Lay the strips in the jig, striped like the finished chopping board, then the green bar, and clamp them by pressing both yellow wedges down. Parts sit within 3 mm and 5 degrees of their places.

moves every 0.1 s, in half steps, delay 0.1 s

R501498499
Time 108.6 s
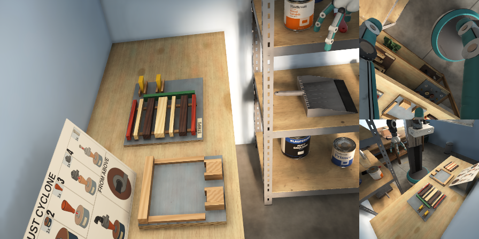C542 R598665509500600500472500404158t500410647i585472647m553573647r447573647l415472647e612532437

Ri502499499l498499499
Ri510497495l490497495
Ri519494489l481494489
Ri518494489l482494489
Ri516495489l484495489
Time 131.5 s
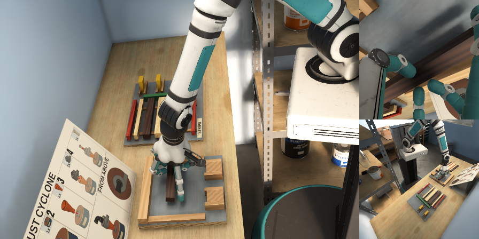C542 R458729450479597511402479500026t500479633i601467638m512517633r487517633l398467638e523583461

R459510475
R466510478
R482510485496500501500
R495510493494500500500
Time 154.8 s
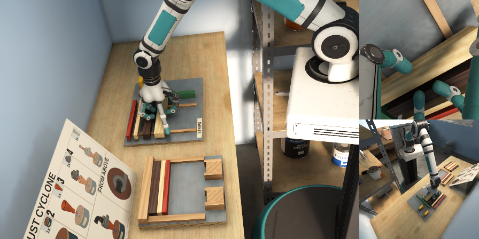C542 R447738525500600500400500503043t500470633i612463630m517524632r483524633l389464631e511598504

R503500501
R503500501
Rt500504500i501500499m498498500r502497500l498500498
Rt500506500m497496500r503496500
hold
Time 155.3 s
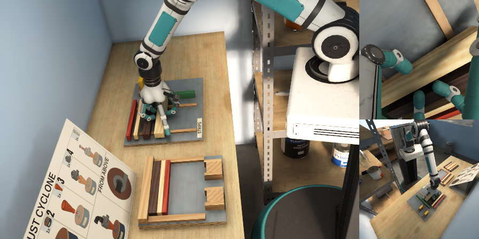C542 R447738525500600500400500503040t500472633i612464630m517523632r484523632l389464631e510599504

Rt500505500m497496500r503496500l498499498
Rt500500499m500499499r500499499
Rt500501498i499500500m499498498l500499499
Ri499500501r500498498l501500501
Rt500502499i498501502m499498499r501498499l502501502
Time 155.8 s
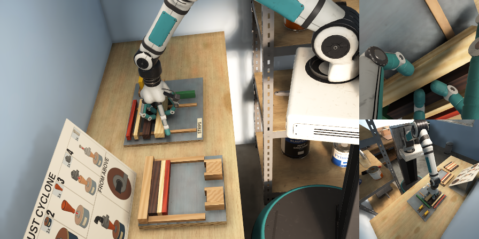C542 R447738525500600500400500503035t500475632i609464632m515521632r485521632l390464632e510599504

hold
hold
R503472501i499500501l501500501
R503448497
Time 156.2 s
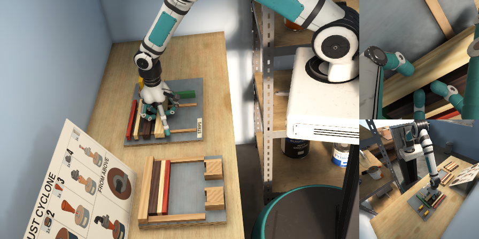C542 R447738525500600500400500503035t500475633i608465633m515521632r485521632l391465633e510599504

R507442474t500503499l502500501
R512452446503500501500i499500501m500498499
R515472422503500503500
R519490409504500505500l503501502
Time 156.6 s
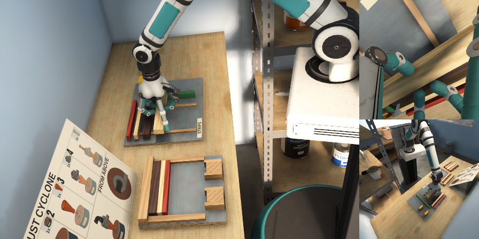C542 R449727515498600501400498503035t500475633i607465634m515521632r486521632l394465635e516589497

R522498404503498503500l505502503
R522496404503498503500
R521498407504500505500
R521498407502500506500
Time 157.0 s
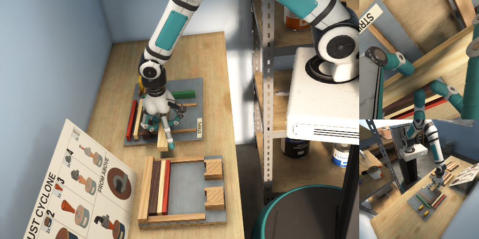C542 R452727496496600505400496502035t500475633i607465634m515521632r486521632l399467638e518585488

R522498404501500504500
R522496404503498503500
R522498406503498503500t500503498r500497499
R521498407501500504500
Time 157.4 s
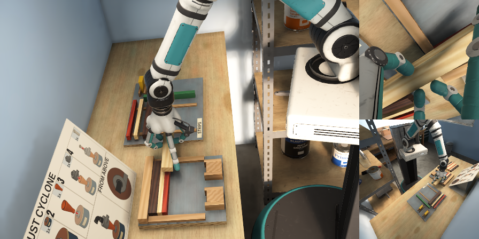C542 R457727474493599508400492502035t500475633i607465634m515521632r486521632l399467638e521582476

R522498406501500504500
R521496409503498503500
R517496425503498503500
R512498446
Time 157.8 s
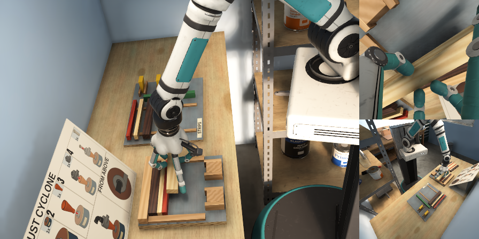C542 R461727452490599511401489501035t500475633i607465634m515521632r485521633l399467638e524581463

R507498474
R504498494
hold
hold
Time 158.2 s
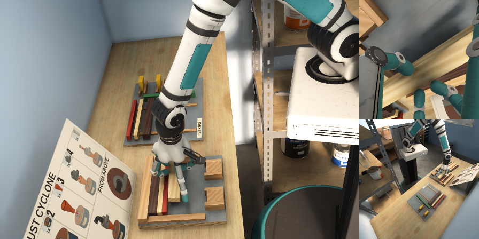C542 R462727449489599511401489501035t500475633i607465634m515521632r485521633l399467638e524581461

R512490521501498502500
R525484544501496502500
R539488564498494501500
R544494577500494500500
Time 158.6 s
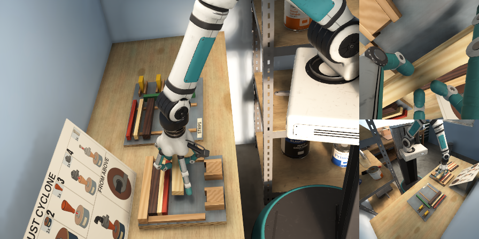C542 R467725457488599510401489498035t500475633i607465634m515521632r485521633l399467638e528578466

R539498569500494500500
R530498551
R519498527502498499500m501498500r499498500
hold
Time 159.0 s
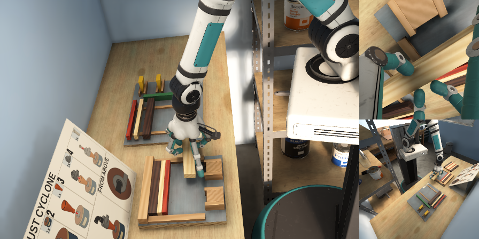C542 R473725468488599510401489495035t500475633i607465634m515521632r485521633l399467638e531575471

R502498499500500500500
hold
hold
R496496482500504500500
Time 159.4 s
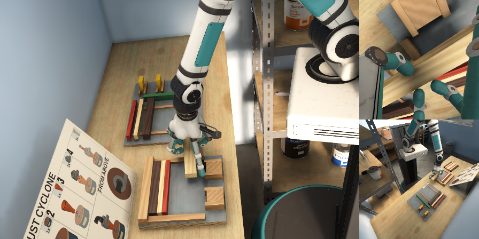C542 R473725468488599510401489495035t500475633i607465634m515521633r485521633l399467638e531575471

R489498464500508500500
R489498459500508500500
R491498465500508500500
R497498480
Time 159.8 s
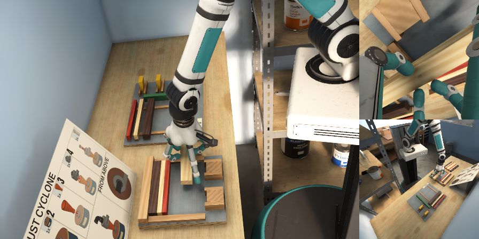C542 R470725460489599511401489501035t500475633i607465634m515521633r485521633l399467638e529576467

hold
Rm500498499r500497498
hold
R499498498
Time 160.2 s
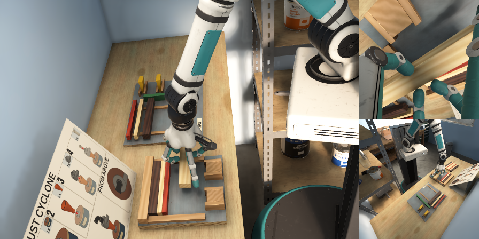C542 R470725459489599511401489501035t500475633i607465634m515521633r485521633l399467638e529577467

R490508480
R481518462
R476524453
R475524450
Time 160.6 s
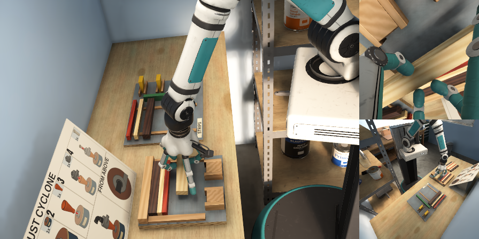C542 R467728453489599511401489501035t500475633i607465634m515521633r485520633l399467638e526579464

R478522453
R481520460
R488516474496500501500
R496512489494500500500
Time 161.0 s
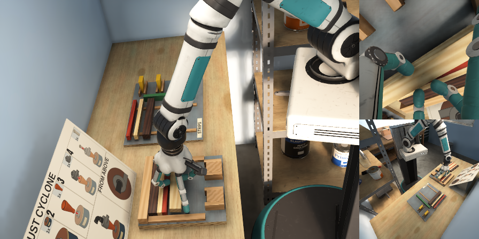C542 R462734443489599511401489501035t500475633i607465634m515521633r485520633l399467638e521586458

R500510500490500502500
R500510504488500502500
R498508505489500500500
R495506504491500499500t500502498r501498499
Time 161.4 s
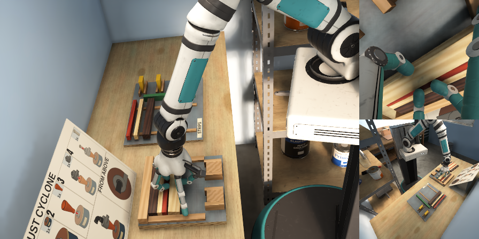C542 R461737443489599502401489502035t500475633i607465634m515521633r485520633l399467638e519588459

R497502503t500501500m500499500r500499500
Rt500499500m500501500r500501500
R501498502r499501500
Rt500497500i502499498m501503500r498503500l496499498
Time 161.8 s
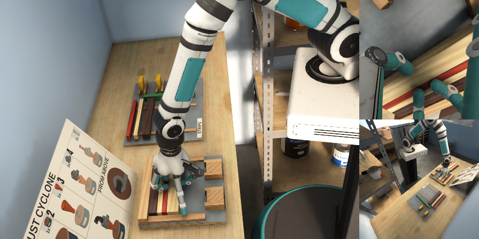C542 R460737443489599500401489503035t500474633i607465634m515521633r485520633l399467638e518588460

Ri504499497m501502500r499502500l493498495
Ri504499496l493498495
Ri504499496l493498494
Ri503499497l494498495
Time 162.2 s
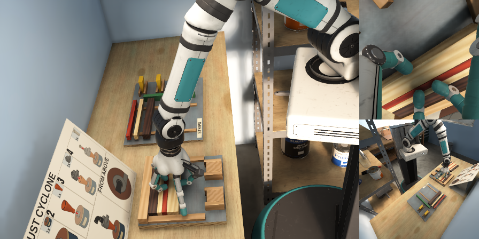C542 R460737443489599501401489502040t500472633i610464632m516523633r483522633l393465634e518588460

Ri503499498
hold
hold
R498474507t500504500m498497500r502497500
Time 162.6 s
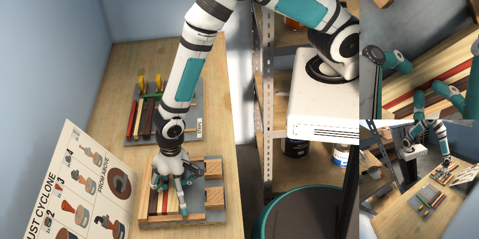C542 R460737443489599501401489502040t500472633i612464630m516523633r483523633l388464629e518588460

R493452520t500506500m497495500r503496500
R478458549r503496500
R462480576499500498500t500505500m497495500r503496500
R454492588499500496500t500505500m497496500r503496500
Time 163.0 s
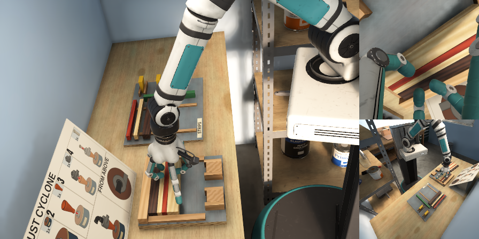C542 R456730451489599500401489502030t500477633i611464631m514519633r486519633l387464629e520584464

R453498590500502496500t500503498i501500499m497497498r502497498l501500501
R455498590500502496500t500501500i502500498m499499500r501499500l499500500
R457498589500500496500t500501499m499498499r501499499
R455496590t500505497i500500499m497496497r503496497l504501503
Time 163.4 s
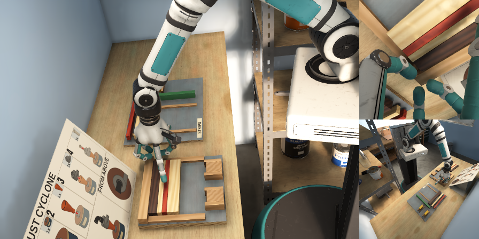C542 R445730470493600500400493503023t500481632i610464632m511516632r488516632l387463629e515588474

R455498590501500497500t500501500i502499497m500499500r501500500l501500500
R455498590500500496500i504498496r500500501l498499498
R455498590i504498496m501502502l496499496
R455498590501502497500
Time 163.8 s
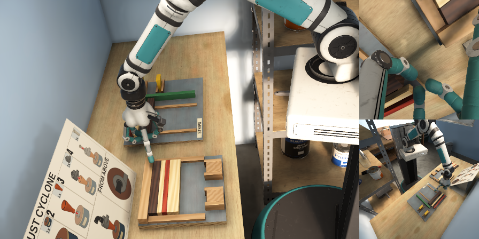C542 R433730493496600500400496503020t500482632i610464632m511514632r489515632l390464632e509596487

R455498590501502497500i503499497l497499497
R455498590501500497500
R455498585501500497500
R465498571501500497500
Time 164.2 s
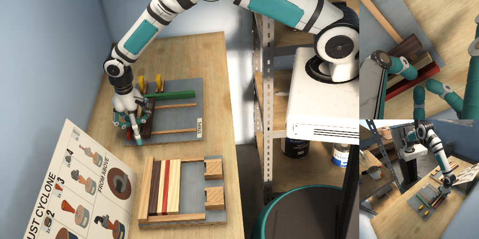C542 R424730510499600500400499503021t500482632i611464631m511515633r489515633l390464632e505603494

R475498552l497499497
R487498528500500500500
hold
hold
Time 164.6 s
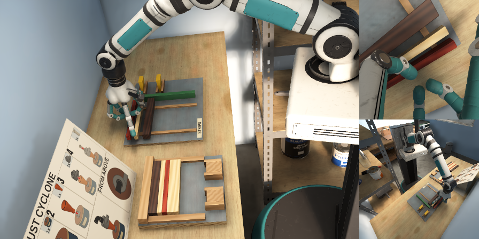C542 R419730520500600500400500503021t500482632i611464631m511515633r489515633l389464631e502611500

hold
R499510515499500492500
R499524530500502483500
R502530533499502481500
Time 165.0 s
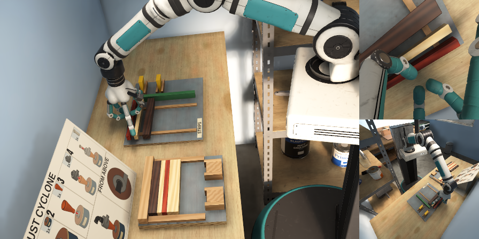C542 R419732522505600500400505504021t500482632i611464631m511515633r489515633l389464631e501614500

R502526527500500483500
R501522515
R502518506
R499508503
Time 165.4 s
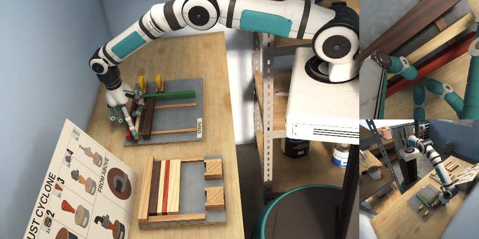C542 R419738526515599499401515504021t500482632i611464631m511515633r489515633l389464631e497627503

R496502501
R497498499499500509500
R502496499500500517500
R504496500501500519500
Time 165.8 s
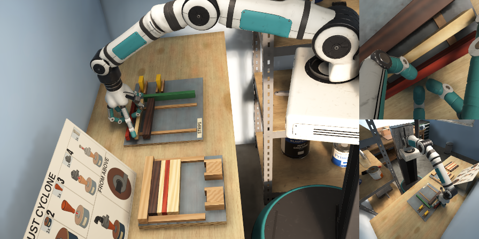C542 R418739526510599499401510504021t500482632i611464631m511515633r489515633l389464631e497627503

R505496502500500517500
R503496503500500511500
hold
R502500499
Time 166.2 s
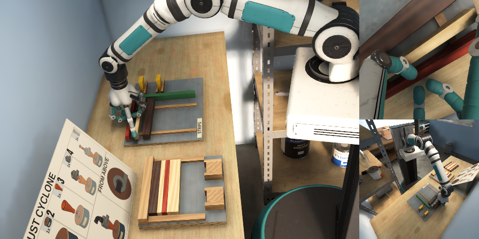C542 R418738527500600500400500504021t500482632i611464631m511515633r489515633l389464631e500619503

R502498499t500501500i502500498m499498500r501499500l499499498
Rt500505500m497496500r503496500
hold
Rt500505500m497496500r503496500
